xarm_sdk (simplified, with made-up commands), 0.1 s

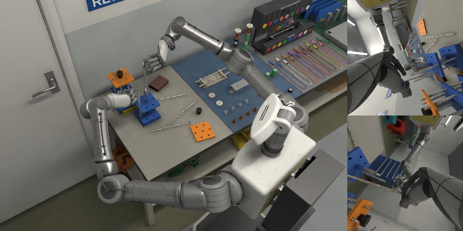R 764 17 330, 40 85 -34, -91 42 0, 0, tips 18 43 122, 21 59 124, 7 49 68, -11 46 61. L 732 140 260, 62 -71 -34, 75 66 -1, 8, tips 17 -33 122, 18 -69 124, 7 -46 80, -11 -43 71. Base. Camera -165 670 1362, 46 -42 -78, -67 -75 1
right.set_servo_cartesian([764.3, 16.5, 329.9, -179.7, 69.9, -114.8])
right.set_gripper_position(0)
right.move_thumb(18.4, 42.9, 122.4)
right.move_index(21.0, 59.3, 123.9)
right.move_middle(7.2, 48.5, 67.8)
right.move_ring(-10.9, 46.4, 60.5)
left.set_servo_cartesian([732.4, 139.6, 259.7, -179.1, 69.9, 132.1])
left.set_gripper_position(70)
left.move_thumb(16.8, -32.8, 122.0)
left.move_index(18.3, -68.6, 124.1)
left.move_middle(6.6, -46.4, 80.3)
left.move_ring(-10.9, -43.5, 70.9)
base.move(0.0, 0.0, 0.0)

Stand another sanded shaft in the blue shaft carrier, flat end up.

right.set_servo_cartesian([758.5, 19.4, 329.4, -179.6, 69.9, -114.7])
right.move_thumb(19.4, 54.3, 116.8)
right.move_index(21.5, 48.8, 117.9)
right.move_ring(-10.8, 46.3, 60.7)
left.set_servo_cartesian([731.8, 139.3, 260.2, -179.1, 69.9, 132.1])
left.move_thumb(16.8, -32.4, 122.1)
left.move_index(18.1, -68.2, 124.0)
left.move_middle(6.4, -46.8, 79.9)
left.move_ring(-10.9, -43.5, 71.0)
base.move(-0.1, 0.0, 0.0)
